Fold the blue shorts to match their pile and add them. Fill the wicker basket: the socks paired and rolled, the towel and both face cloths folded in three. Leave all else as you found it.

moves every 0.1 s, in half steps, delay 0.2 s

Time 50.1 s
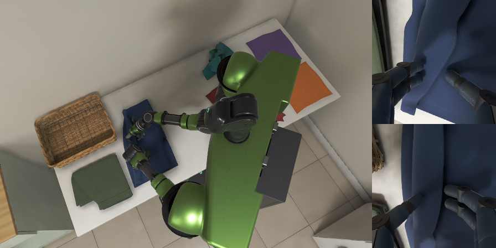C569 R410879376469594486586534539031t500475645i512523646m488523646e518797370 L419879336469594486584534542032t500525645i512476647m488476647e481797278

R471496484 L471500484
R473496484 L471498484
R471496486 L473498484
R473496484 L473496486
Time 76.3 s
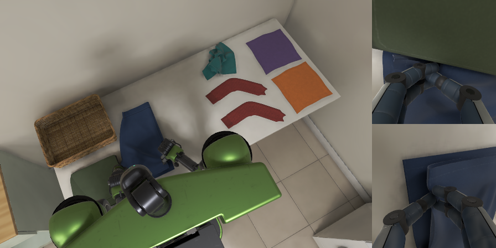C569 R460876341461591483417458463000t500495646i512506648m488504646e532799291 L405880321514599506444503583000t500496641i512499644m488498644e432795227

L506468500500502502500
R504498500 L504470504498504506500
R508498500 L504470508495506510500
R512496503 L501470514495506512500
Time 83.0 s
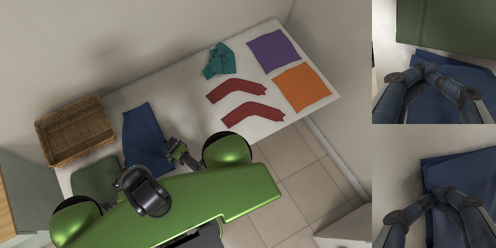C569 R467877343462591483417458463000t500495646i512506648m488504646e534798288 L410870312500600500447500585000t500496640i512498644m488497644e426791214

Rt500532478 Lt500507503i500496502m500496502
Rt500526483i500478488m500482490
Rt500502495i500500496m500503498
Rt500477500i500520499m500522501 Lt500505502
Rt500470501i500527500m500529501
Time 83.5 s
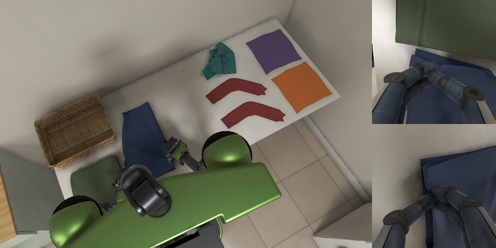C569 R467877343462591483417458463000t500495646i512506648m488504646e534798288 L410870312500600500447500585000t500499641i512495646m488495646e427791214

Rt500469501i500530500m500529500
Rt500484500i500517500m500516500 Lm500497501
Rt500494500i500507500m500506500 Li500497501
Ri500501500 Lt500505502
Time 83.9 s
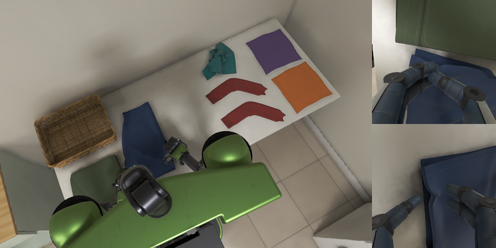C569 R467877343462591483417458463044t500468646i512529647m488530647e535798288 L410870312500600500447500585000t500500641i512495646m488495646e427791214

hold
Lt500505502
R502500500
R504498500 Lt500495498i500505497m500505497
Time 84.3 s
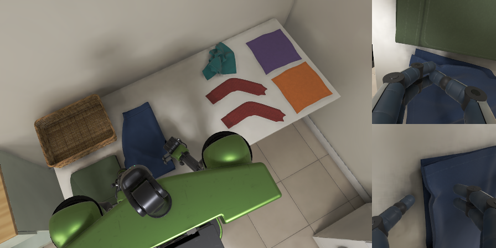C569 R467877343462591483417458463057t500462646i512536647m488536647e535798288 L410870312500600500447500585000t500503642i512493647m488493647e427791214

R510496503 Lt500483491i500514493m500515493
R514494505 Lt500475483i500522487m500522487
R516492507 Lt500483489i500516492m500516492
R516492507500498500500 Lt500492495i500509496m500509496
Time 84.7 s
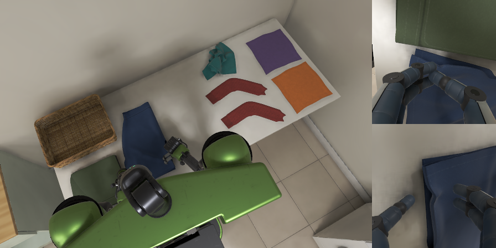C569 R468877343462591483417458463057t500462646i512536647m488536647e535798288 L410870312500600500447500585000t500499641i512496645m488496645e427791214

R514490505502498498500 Lt500498499i500503499m500503499
R512488505504496496500 Lt500504502i500498501m500498501
R510486505504494496500 Lt500507503i500496502m500495502
R510484505504494496500 Li500496502
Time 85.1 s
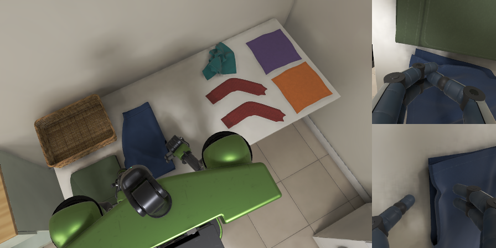C569 R471875345462591483417459462057t500462646i512536647m488536647e535798287 L410870312500600500447500585000t500499640i512497645m488497645e427791214

R510482505504494496500 Li500497501
R510480505504494494500
R508480504504494494500 Lt500495498i500505498m500505498
R508480502504494494500 Lt500483491i500514493m500514493
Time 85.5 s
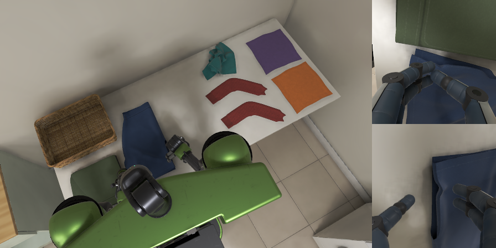C569 R473872346465592484418462458057t500462646i512536647m488536647e536798286 L410870312500600500447500585000t500504642i512493647m488493646e427791214

R506482502504496496500 Lt500474483i500522487m500522487
R504486500 Lt500480487i500518490m500518490
R502492500502498498500 Lt500489493i500511494m500511494
R500496500 Lt500496498i500506498m500506498
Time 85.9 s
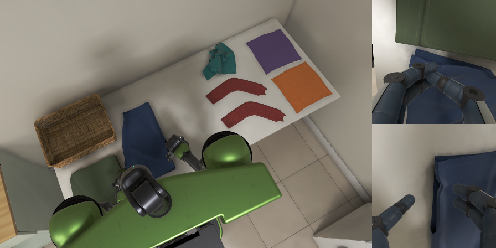C569 R474869346468594485418465454057t500462646i512536647m488536647e536798285 L410870312500600500447500585000t500497639i512498644m488497644e427791214

R500498500 Lt500501501i500501500m500501500
Lt500507503i500496502m500496502
Lt500507503i500496502m500496502
hold
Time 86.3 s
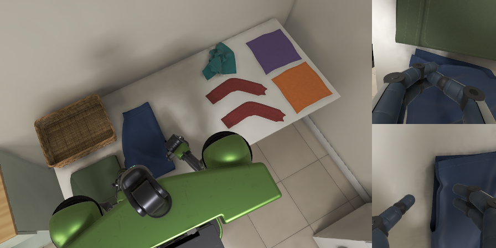C569 R474868346469594486418466454057t500462646i512536647m488536647e537798285 L410870312500600500447500585000t500499640i512496645m488496645e427791214

R500498502502498500500 L500496502
R498494504502494498500 L499494510
R496490508504488496500 L497488520t500495498i500505498m500505498
R493488514506484494500 L494484530t500483491i500514493m500514493
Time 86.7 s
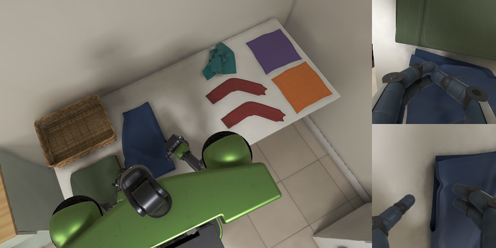C569 R474868347469594486418466453057t500462646i512536647m488536647e537798286 L410869312500600500447500585000t500505643i512493647m488493647e427791214

R489484519508480492500 L492476540t500474483i500522487m500522487
R487480523509474490500 L491472548t500479486i500518489m500518489
R482476529511470489500 L491468556t500489493i500511494m500511494
R482474535513466487500 L491466562t500495497i500506497m500505497
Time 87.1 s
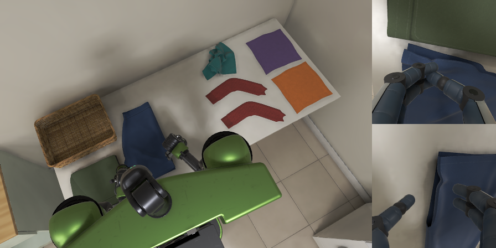C569 R472866349474596487423471444057t500462646i512536647m488536647e535798287 L409866318500600500447500585000t500497639i512498644m488498644e427793218

R478472539513464487500 L490464568t500501500i500501500m500501500
R478472541515462487500 L490462570t500507503i500496502m500496502
R476472543515462487500 L490464570t500507503i500496502m500496502
R475470545515462487500 L490464570
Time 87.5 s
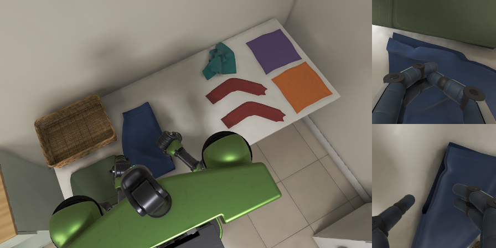C569 R469861356485598489434482427057t500462646i512536647m488536647e532799291 L407860329500600500447500585000t500499640i512496645m488496645e426796227

R475470547515462487500 L492466570i500497501m500497501
R475470547513462487500 L492466570
R473470549513462489500 L494466572500502500500t500495498i500504498m500504498
R473470551508462492500 L494468572t500483491i500514493m500514493
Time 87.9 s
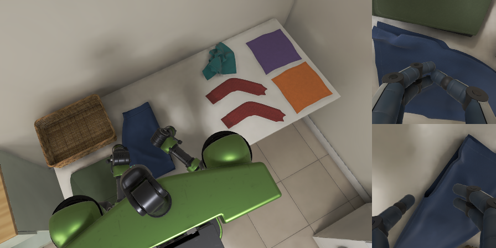C569 R465856364495600495453494412057t500462646i512536647m488536647e527799296 L405854342500600500447500585000t500504642i512493647m488493646e425799239

R473470553506464496500 L494468572500502500500t500474483i500522487m500522487
R471470556502464498500 L494470570500502500500t500480487i500518490m500518490
R471468558502462500500 L496468570t500489493i500511494m500511494
R469468562502462500500 L496470572500502500500t500496498i500506498m500506498
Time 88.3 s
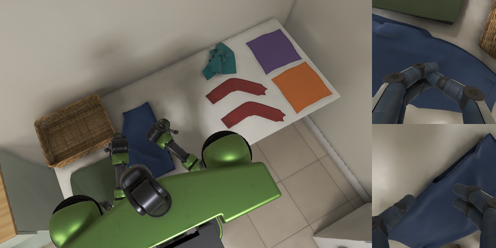C569 R460851374500600500474500403057t500462646i512536647m488536647e522799300 L404849355500600500448500585000t500497639i512498644m488497644e423800253

R468468564502462502500 L498470574500502500500t500501500i500501500m500501500
R464468566500462502500 L498470574502504500500t500507503i500496502m500496502
R464468568500462500500 L498470572t500507503i500496502m500496502
R462466572500462500500 L498472572
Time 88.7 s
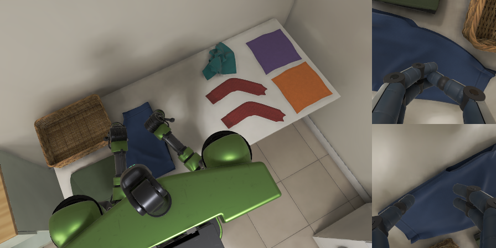C569 R454846385500600500498500400057t500462646i512536647m488536647e516799306 L403844368500600500449500586000t500499640i512496645m488496645e422799266

R464468570502464500500 L498474570500502500500
R464468568502466502500 L498476566
R469474560502472502500 L499478558500502500500t500495498i500505498m500505498
R473476553500476502500 L501482550t500483491i500514493m500514493
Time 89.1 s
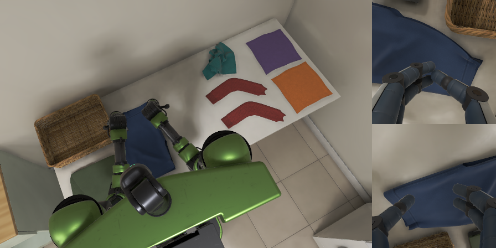C569 R447840398501600500521500402057t500462646i512536647m488536647e508796316 L403839381500600500450500587000t500505642i512493647m488493647e421796279

R480480541500480500500 L502486538t500474483i500522487m500522487
R484484529500484500500 L500488528502502500500t500479487i500518490m500518490
R489490517502490500500 L501492516t500489493i500511494m500511494
R494494508 L500494508t500495497i500506497m500506497
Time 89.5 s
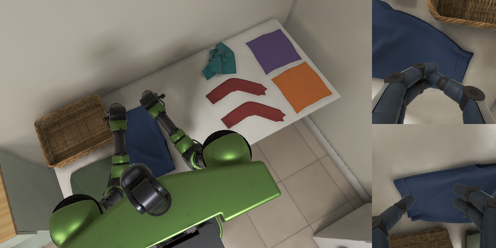C569 R443837408501600499535499406057t500462646i512536647m488536647e503793324 L403837390500600500451500587000t500497639i512498644m488498644e420792289

Lt500501500i500501500m500501500
Lt500506503i500496502m500496502
Lt500507503i500496502m500496502
Lm500496502
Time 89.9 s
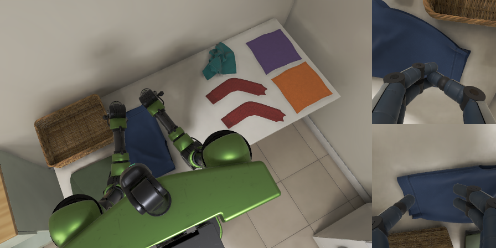C569 R441836409500600500538500407057t500462646i512536647m488536647e502792326 L403836392500600500451500587000t500500640i512496645m488496645e420791291

R502502498 L502504498i500497501m500497501
R502514498e500514504 L502514498e500514504
R502530498e498532504 L502530498t500495498i500505498m500505498e500530504
R502548498e498546504 L500546498t500483491i500515493m500515493e500546504
R500558498e500550502 L500558498t500474483i500522487m500522487e500550502
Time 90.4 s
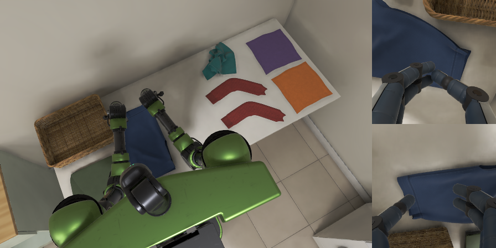C569 R441837409500600500538500407057t500462646i512536647m488536647e502793326 L403837392500600500451500587000t500505642i512493647m488492647e420792291

R500560498e500550502 L500560498t500480487i500518490m500518490e500550502
R500554498e500550502 L500556498t500489493i500511494m500511494e500550502
R500548498e498550504 L500548498t500495498i500506498m500505498e500550504
R500548498e498550504 L500548498t500501501i500501500m500501500e500550504
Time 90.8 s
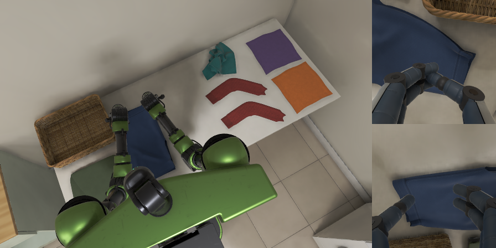C569 R442847409500600500538500407057t500462646i512536647m488536647e502801326 L403847392500600500451500587000t500497639i512498644m488498644e420801291

R500550498e498550504 L500548498t500506503i500496502m500496502e500550504
R502550498e500550502 L500548498t500507503i500496502m500496502e500550504
R502548498e500550502 L500548498e500550504
R502546498e498550504 L502546498i500497501m500497501e500550504
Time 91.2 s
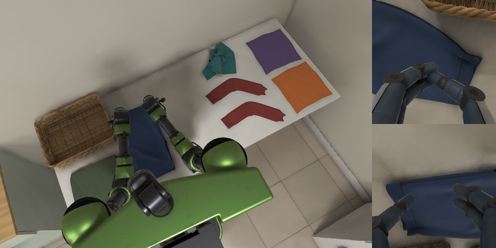C569 R441856409500600500538500407057t500462646i512536647m488536647e502811326 L403856392500600500451500587000t500499641i512496646m488496645e420810291

R500538498e498550504 L502538498e500550504
R500522498e498534504 L502522498t500496498i500504498m500504498e500534504
Lt500484491i500514493m500514493
Lt500475483i500522487m500522487
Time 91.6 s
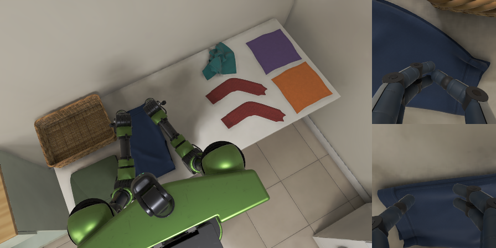C569 R442864409500600500538500407057t500462646i512536647m488536647e502820326 L403864392500600500451500587000t500505643i512493647m488492647e420819291

Lt500480487i500518490m500518490
Lt500489494i500511495m500511495
Lt500495498i500505498m500505498
Rt500502500i500498500m500498500 Lt500500501i500501500m500501500
